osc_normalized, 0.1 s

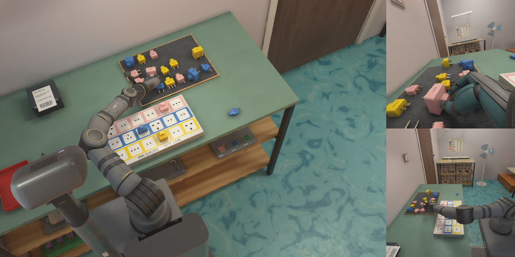R 653 -250 36, 80 -22 -56, -27 -96 0, 5, tips 13 26 104, 13 50 105, 5 37 60. Base. Camera -441 36 1415, 48 -20 -85, -43 -90 -3

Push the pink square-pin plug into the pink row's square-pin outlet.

[-0.005, 0.006, 0.088, 0.004, 0.009, 0.000, 1.00, 0.000, 0.007, -0.004, 0.001, -0.010, 0.000, 0.000, 0.000, 0.000, 0.000, 0.000, 0.000]
